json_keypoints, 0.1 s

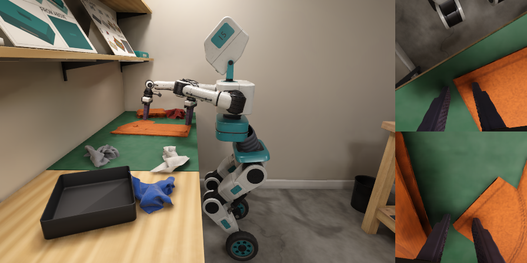R 671 -266 21, 16 0 -99, 0 100 0, 39. L 329 -174 21, 11 -3 -99, 29 96 0, 40. Base. Camera 172 1336 443, 6 -95 -31, -100 -7 2
{"right": {"points": [651.9, -266.2, 139.5, 671.3, -295.5, 21.0, 671.4, -236.2, 21.2]}, "left": {"points": [315.6, -169.4, 140.2, 338.1, -145.1, 21.1, 320.6, -202.0, 21.1]}, "base": [0.0, 0.0, 0.000]}

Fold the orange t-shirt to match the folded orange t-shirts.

{"right": {"points": [652.6, -266.9, 135.9, 671.9, -296.3, 17.4, 672.1, -237.0, 17.5]}, "left": {"points": [315.5, -168.7, 137.6, 338.0, -144.4, 18.5, 320.6, -201.3, 18.4]}, "base": [0.1, -0.1, 0.000]}
